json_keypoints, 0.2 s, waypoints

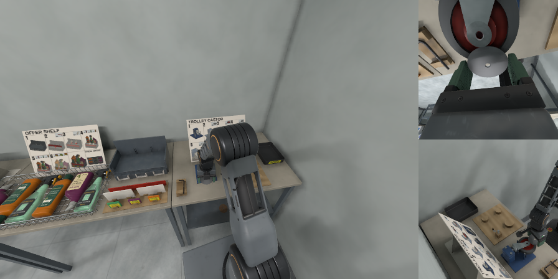R 478 16 910, -1 0 -100, -22 -98 0, 71. Base. Camera 22 141 1582, 74 -23 -63, -30 -96 0
{"arm": {"points": [479.3, 16.2, 1029.5, 488.0, 60.9, 909.5, 468.1, -28.1, 909.6]}, "base": [0.0, 0.0, 0.000]}

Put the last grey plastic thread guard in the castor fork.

{"arm": {"points": [481.1, 15.9, 1029.8, 489.4, 59.2, 909.7, 470.2, -26.9, 909.8]}, "base": [0.1, 0.0, 0.000]}
